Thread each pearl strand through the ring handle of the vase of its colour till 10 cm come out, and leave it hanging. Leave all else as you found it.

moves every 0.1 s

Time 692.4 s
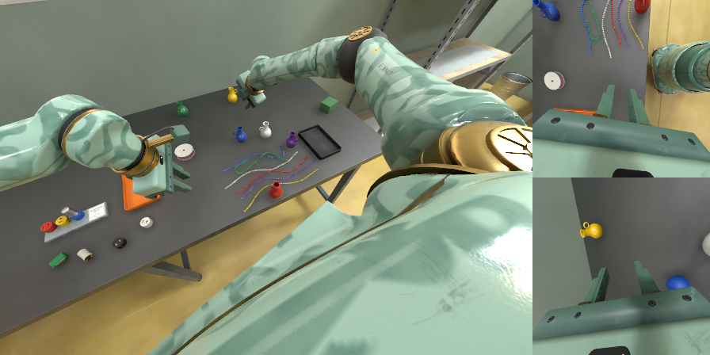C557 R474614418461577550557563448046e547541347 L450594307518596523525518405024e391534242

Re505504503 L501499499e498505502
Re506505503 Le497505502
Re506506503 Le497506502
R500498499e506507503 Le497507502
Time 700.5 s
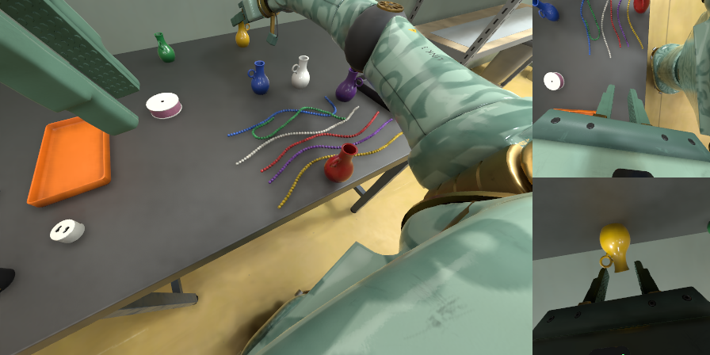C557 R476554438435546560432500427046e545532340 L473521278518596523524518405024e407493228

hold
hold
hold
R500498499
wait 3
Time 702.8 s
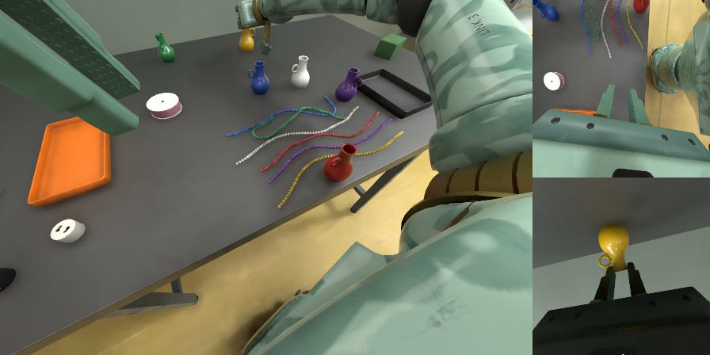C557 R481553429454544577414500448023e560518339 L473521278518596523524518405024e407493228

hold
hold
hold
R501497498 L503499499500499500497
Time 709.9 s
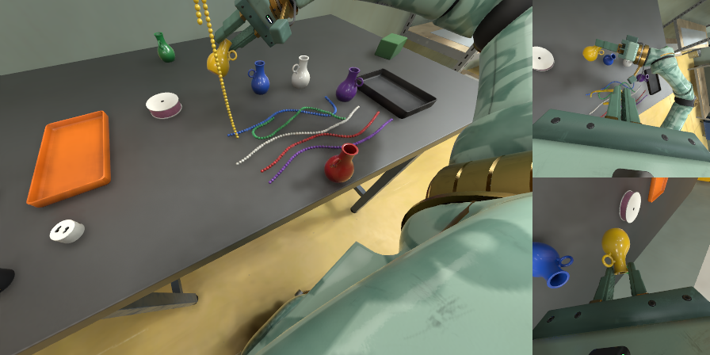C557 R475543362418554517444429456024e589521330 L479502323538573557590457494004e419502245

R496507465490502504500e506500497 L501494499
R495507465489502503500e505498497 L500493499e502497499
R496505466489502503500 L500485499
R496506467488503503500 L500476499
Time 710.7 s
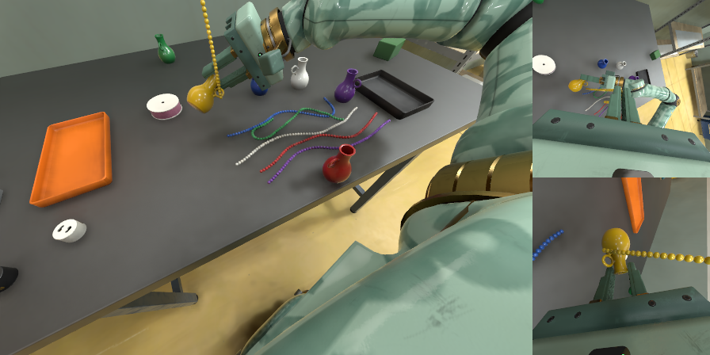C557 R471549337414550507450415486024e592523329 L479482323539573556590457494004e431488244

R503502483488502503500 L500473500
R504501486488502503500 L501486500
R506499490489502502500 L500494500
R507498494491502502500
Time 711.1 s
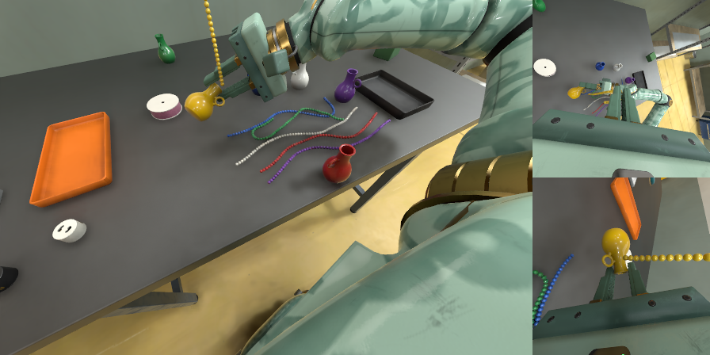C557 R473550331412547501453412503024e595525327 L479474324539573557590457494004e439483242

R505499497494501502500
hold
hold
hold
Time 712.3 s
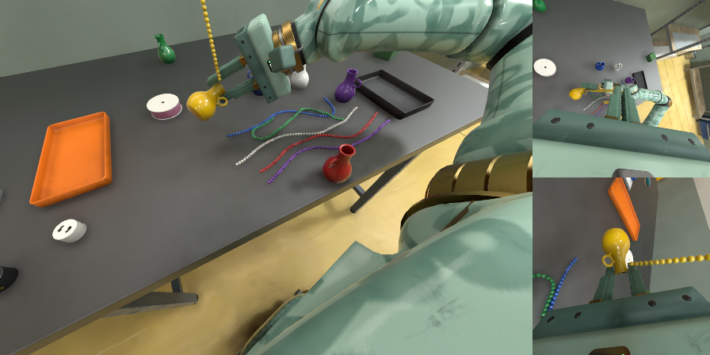C557 R474550331411546500454412508024e596526326 L479474323539573557590457494004e439483242

hold
hold
hold
hold
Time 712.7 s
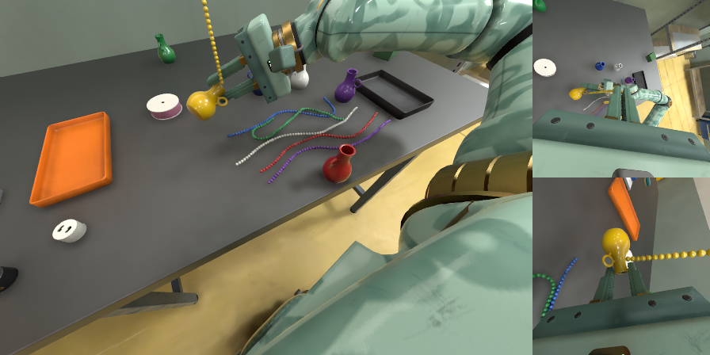C557 R474550331411546500454412508024e596526326 L479474323538573557590457494004e439483242

hold
hold
hold
hold
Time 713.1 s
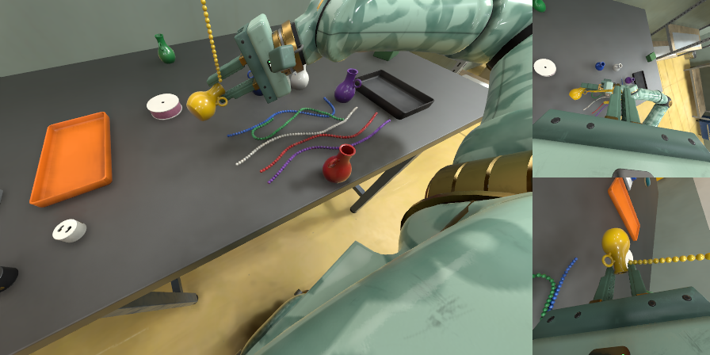C557 R474550331411546500454412508024e596526326 L479474323538573557590457494004e439483242

hold
hold
hold
hold
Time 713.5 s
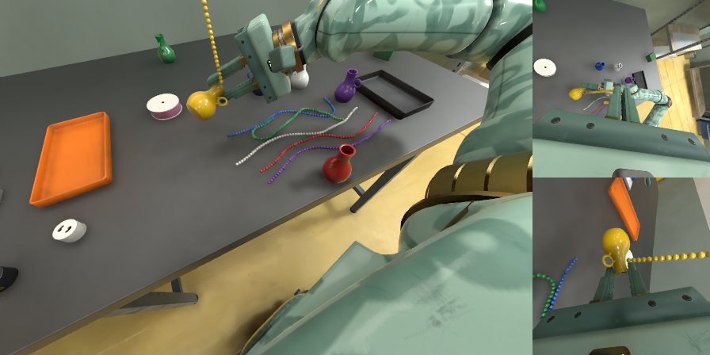C557 R474550331411546500454412508024e596526326 L479474323538573557590457494004e439483242

hold
hold
R502499500 L500503499
R504499500 L500508499
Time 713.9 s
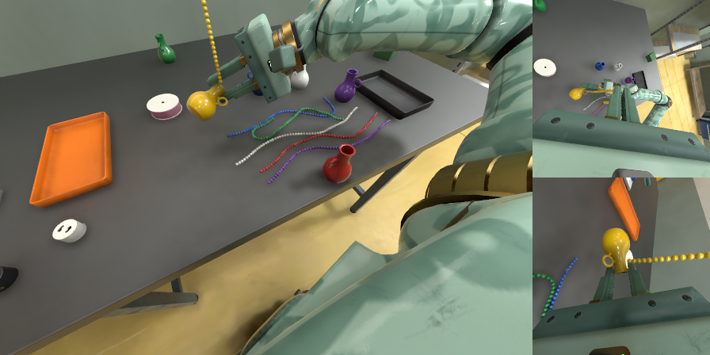C557 R475550331411546500454411508024e596526326 L479475323538573557590457494004e439484242

L500513499
R502499499 L500515499
L501510498
hold
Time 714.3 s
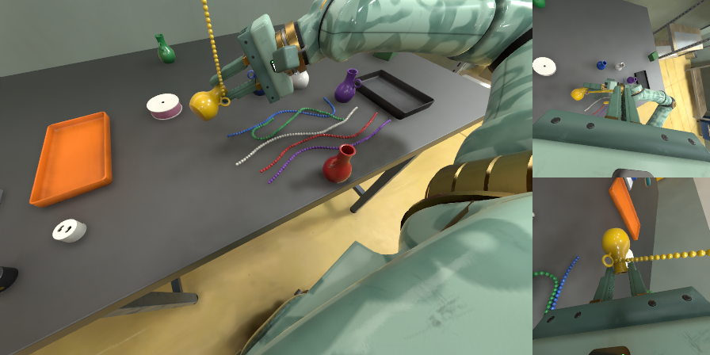C557 R476550331411546500454412508024e598527326 L479480323538573557590457494004e433487243

hold
hold
hold
hold
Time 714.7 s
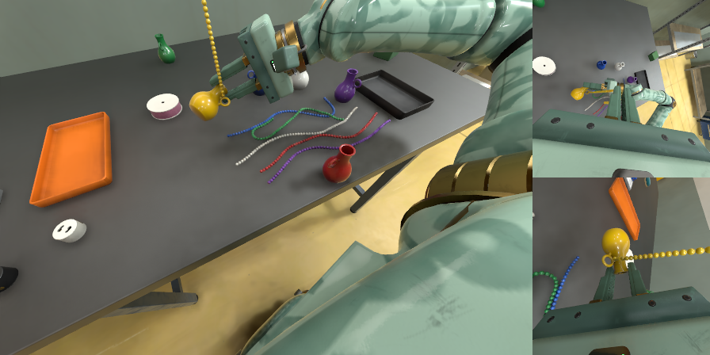C557 R476550331411546500454412508024e597527326 L479480323538573557590457494004e433487243

hold
hold
hold
hold
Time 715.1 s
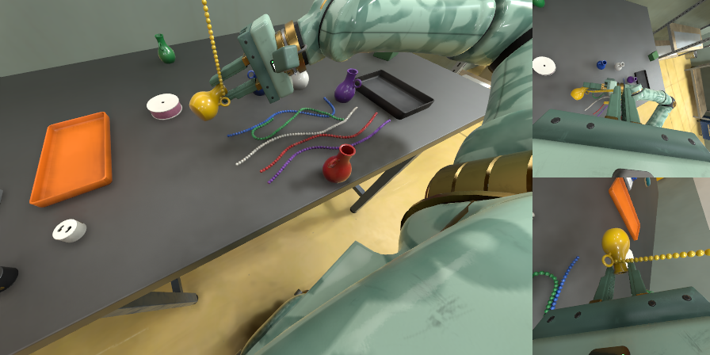C557 R476550331411546500454412508024e597527326 L479480323538573557590457494004e433487243

hold
hold
hold
hold
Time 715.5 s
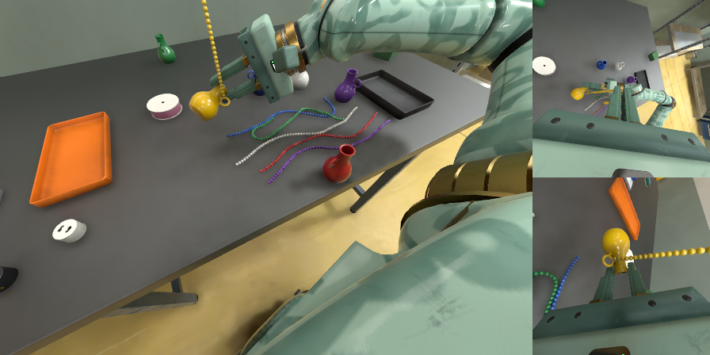C557 R476550331411546500454412508024e597527326 L479480323538573557590457494004e433487243

hold
hold
hold
hold
hold
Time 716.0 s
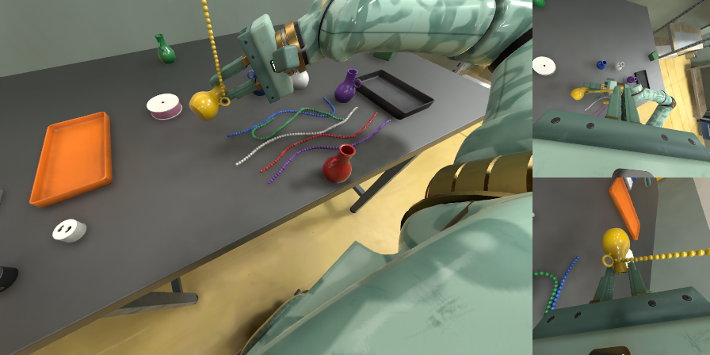C557 R476550331411546500454412508024e597527326 L479480323538573557590457494004e433487243

hold
hold
hold
hold
hold
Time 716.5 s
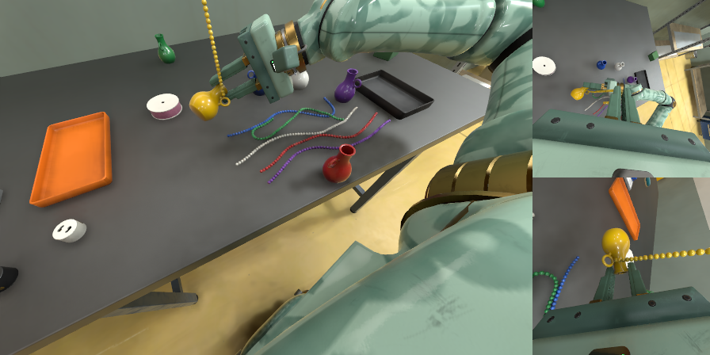C557 R476550331411546500454412508024e597527326 L479480323538573557590457494004e433487243

hold
hold
L500502500
L500505500
L500506499
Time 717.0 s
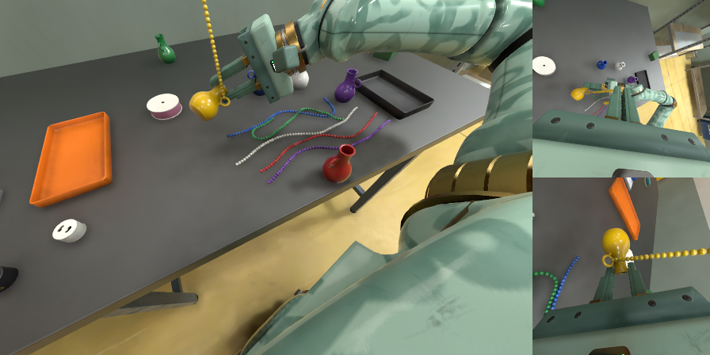C557 R476550331411546500454412508024e597527326 L479482324538573557590457494004e432488243

L500504499
L500503499
L500504499
L501508499
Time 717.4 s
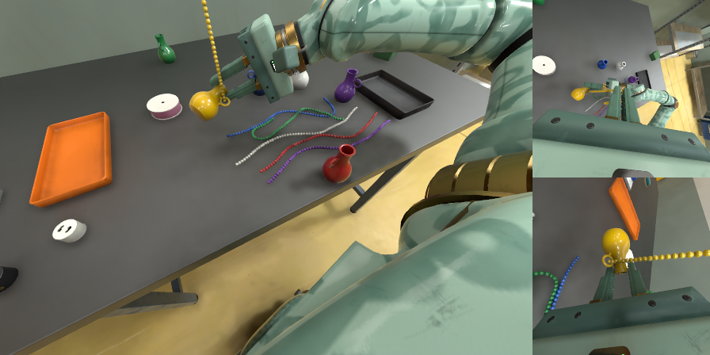C557 R476550331411546500454412508024e597527326 L479484323538573557590457494004e430489243

L501512499
L501520499
L500528499
L499538499
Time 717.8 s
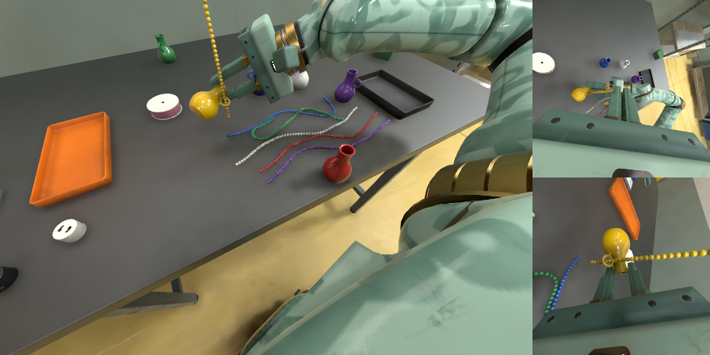C557 R476550331411546500454412508024e597527326 L479494324538573557590457494004e424495244

L500545499
L501548498
L501548495e478535502
Re500499500 L501547486e477534499
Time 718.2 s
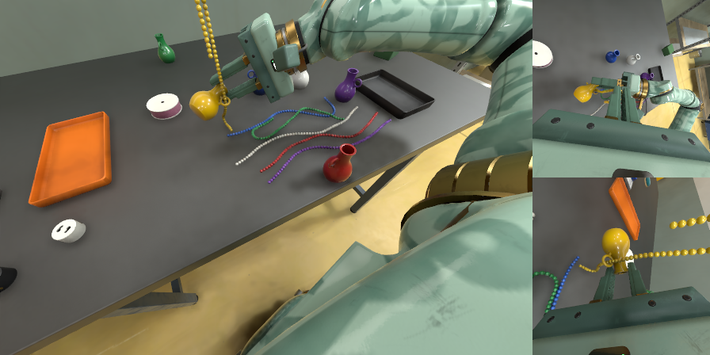C557 R476550331411546500454412508024e598527325 L479514322538573557590457494004e415507246

L501543477
L501535467
L502531461
L501529463
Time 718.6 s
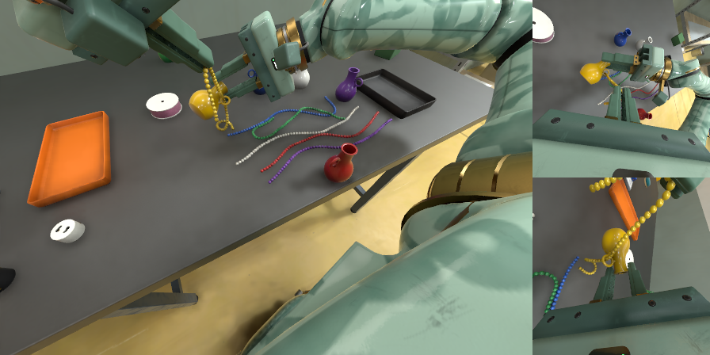C557 R476549330411546500454411508024e598526325 L480529308538572557590457494004e405518241

L501529468
L501525478
L501520487
L501511494
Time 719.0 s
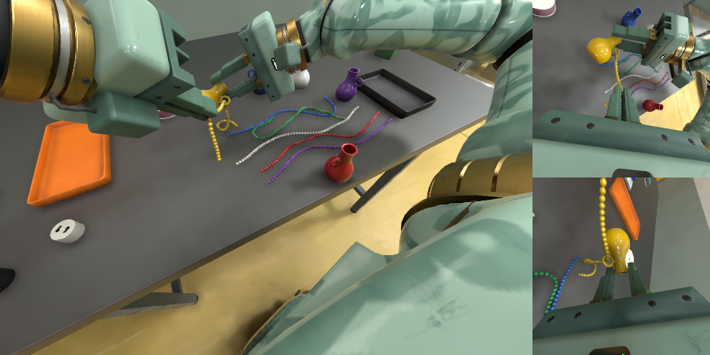C557 R476549330411546500454412508024e598526325 L480539300538573557590457494004e399524237

L501504497500500500500
hold
hold
hold
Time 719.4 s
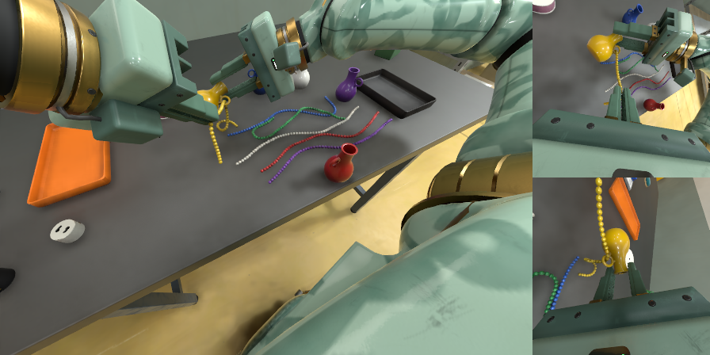C557 R476549330411546500454412508024e598526325 L480540300538573557590457494004e399525237

hold
hold
hold
hold
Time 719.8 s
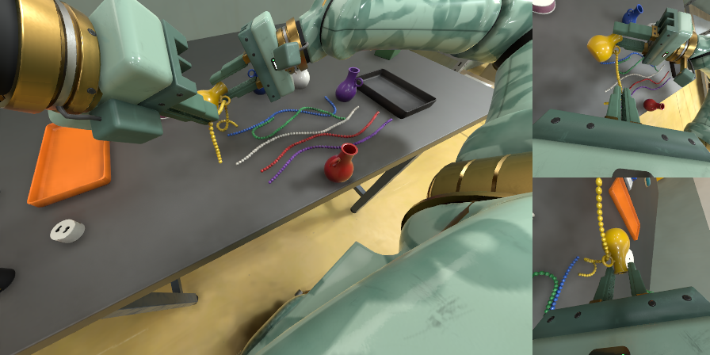C557 R476549330411546500454412508024e598526325 L480540300538573557590457494004e399525237

hold
hold
hold
hold
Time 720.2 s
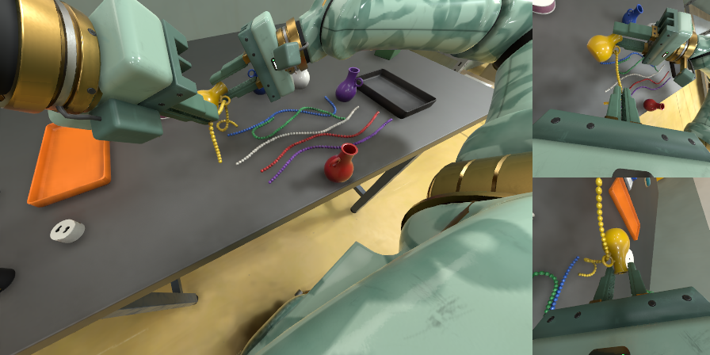C557 R476549330411546500454412508024e598526325 L480540300538573557590457494004e399525237

hold
hold
hold
hold
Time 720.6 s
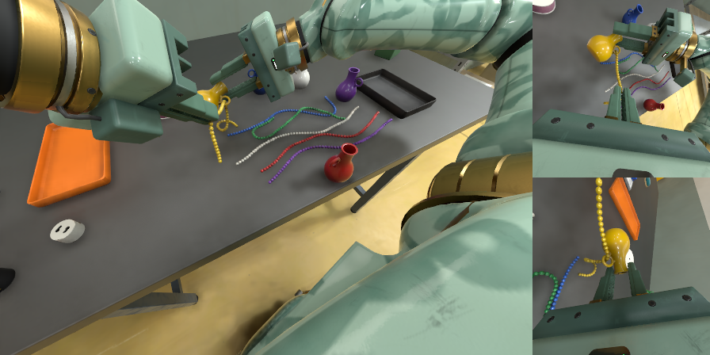C557 R476549330411546500454412508024e598526325 L480540300538573557590457494004e399525237

hold
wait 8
L500499499500500500518
hold
hold
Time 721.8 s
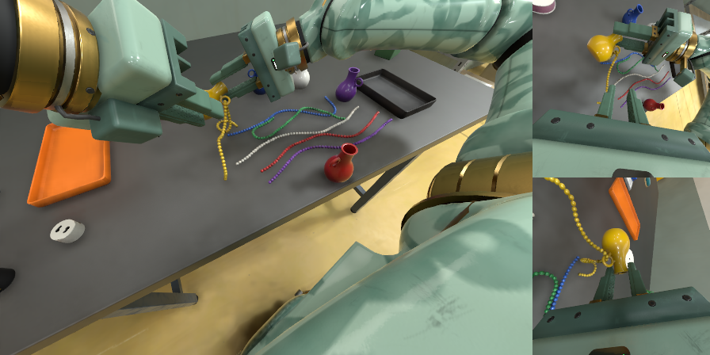C557 R476549330411546500454412508024e598526325 L480540300539573557590457494022e399525237

hold
R500499500501500500500 L498496496
R500499503502500500500 L494489490
R500498508505499499500 L488482480
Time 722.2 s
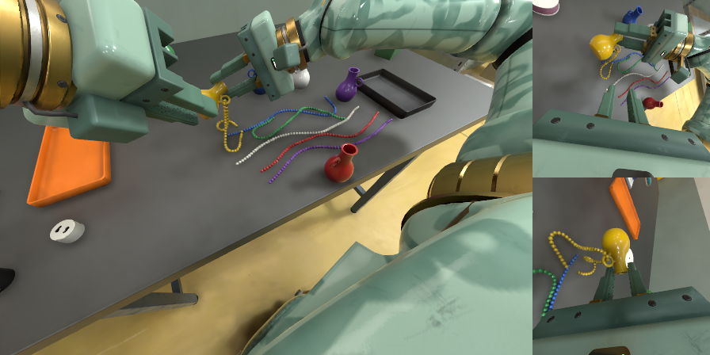C557 R476549332411546501454412506024e598526325 L478537297538573557590457494022e398524236

R501498515509498498500 L483477469
R500498522512498498500 L479477463
R500498531514498497500 L478480461
R501497538516497496500 L480485466
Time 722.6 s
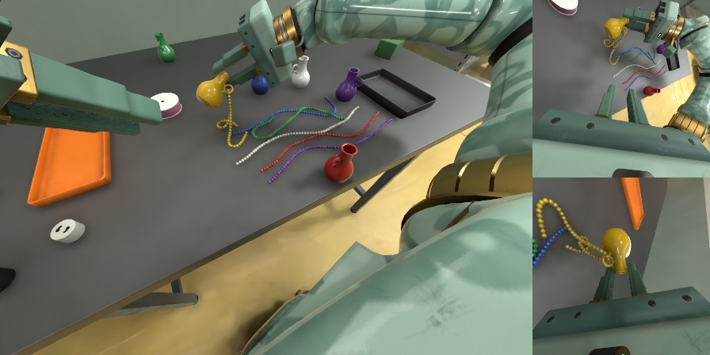C557 R476549343413550506450414488024e596525326 L469528282538572557590457494022e391521224

R502496544517496496500 L486490474
R503494548517496496500 L492495484
R504494551517496495500 L497498493
R505492552518496495500
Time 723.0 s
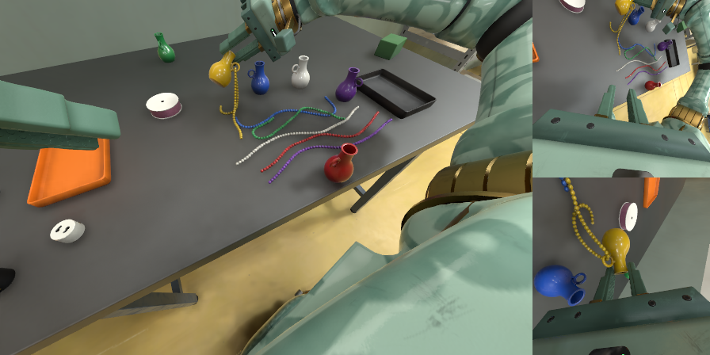C557 R477547363416554513446424464024e592524329 L466526277539573557590457494022e388520218

R505492553518496495500e486493507
R506492553517496494500 L501499499
R507493552517496493500
R507495550517496493500
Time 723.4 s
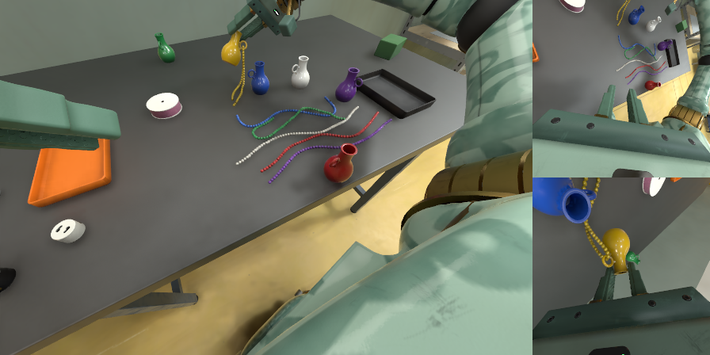C557 R479545385420557520443441443024e584522332 L466526277539573557590457494022e388520218

R507496549517496493500
R506497547517495493500
R505499546517495493500
R504502543516495492500
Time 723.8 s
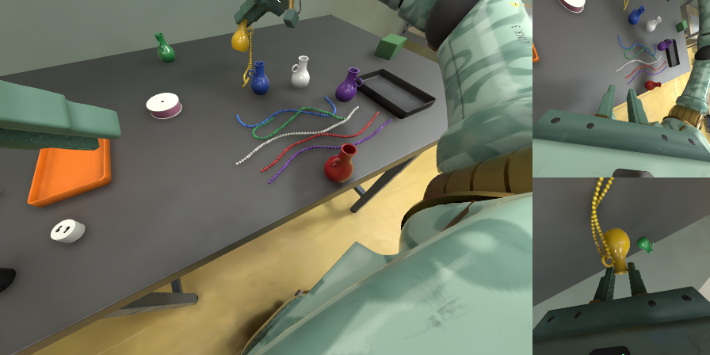C557 R481545405424560527444463426024e574522336 L466526277539573557590457494022e388520218

R503505541516496491500
R501508538516495491500
R499510535516495491500
R498512531515495491500
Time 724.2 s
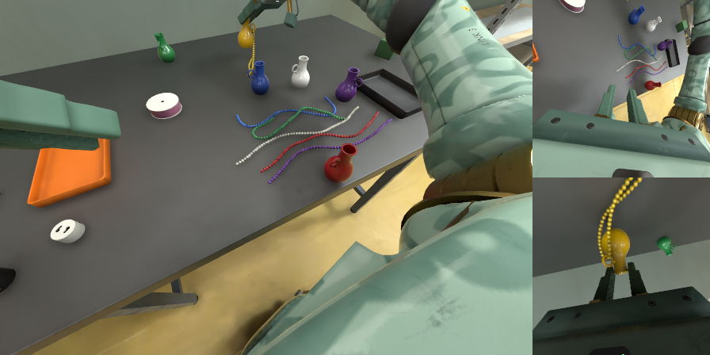C557 R481549419429562533447484417024e560524340 L466526277538573557590457494022e388520218

R497513526513496492500
R497513520509498494500
R497510513505499497500
R499507507
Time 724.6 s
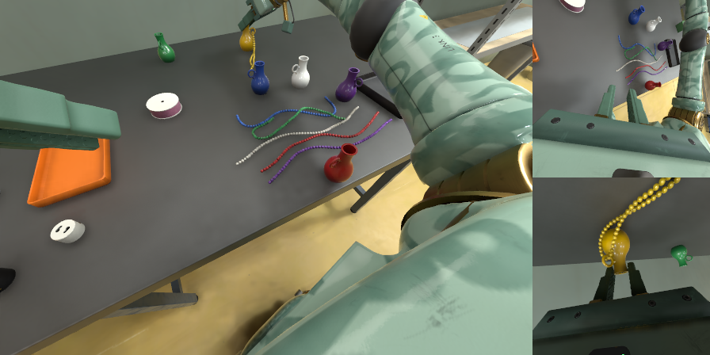C557 R480555428433563538451500413024e546527340 L466526277539573557590457494022e388520218

hold
hold
hold
R500500500500500500530
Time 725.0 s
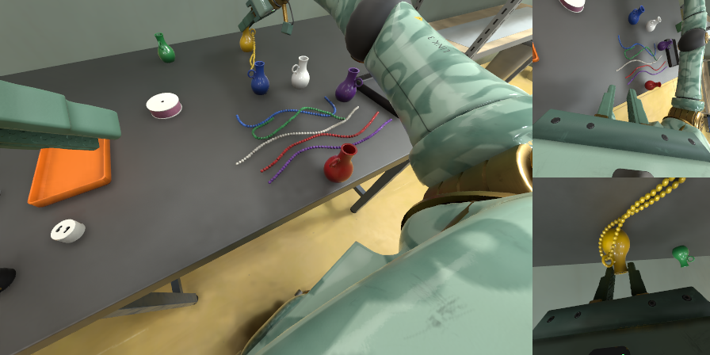C557 R480555428433563538451500413024e544527340 L466526277539573557590457494022e388520218

hold
hold
hold
R501497498
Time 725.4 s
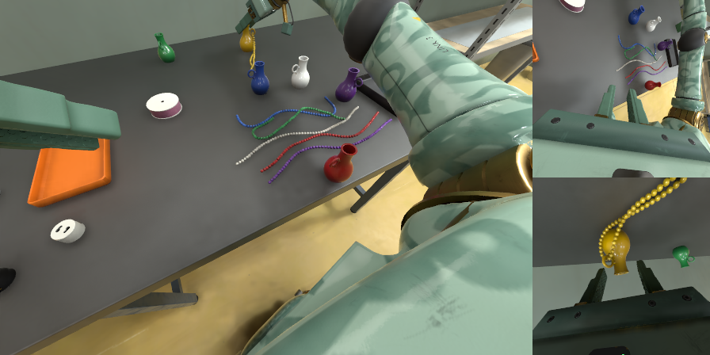C557 R480556428433563538451500413054e543528340 L466526277539573557590457494022e388520218

R506489495
R512481492501500500500
R509478491506497497500e528487499
R500480491512493495500e519486499
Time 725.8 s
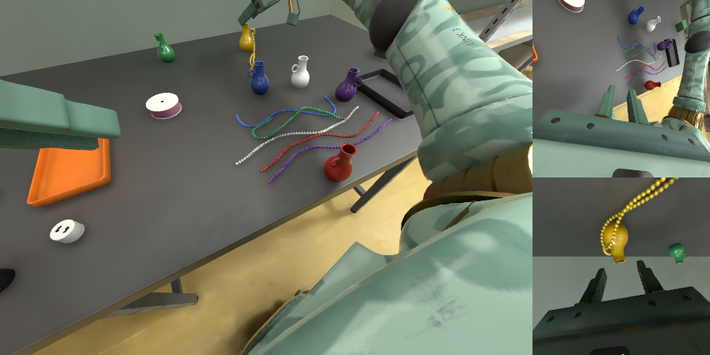C557 R483548426433563540453507412054e553524340 L466526277539573557590457494022e388520218

R492483492515491493500e511491498
R490485493516491492500
R490487493516491492500
R489487493515491492500
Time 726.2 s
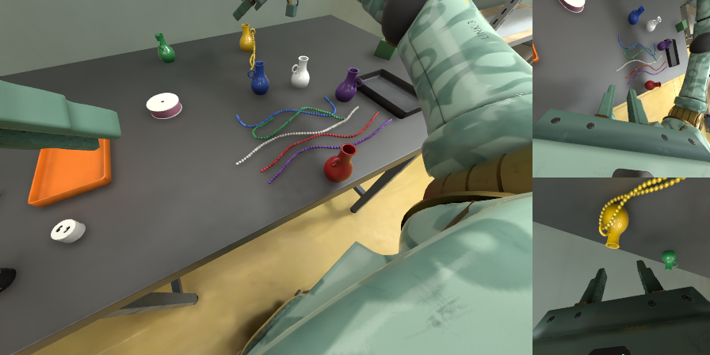C557 R479543423434560545468532411054e556521339 L466526277539573557590457494022e388520218

R488488493515491491500
R487488493516491491500
R487490493516492491500
R487491493516492491500
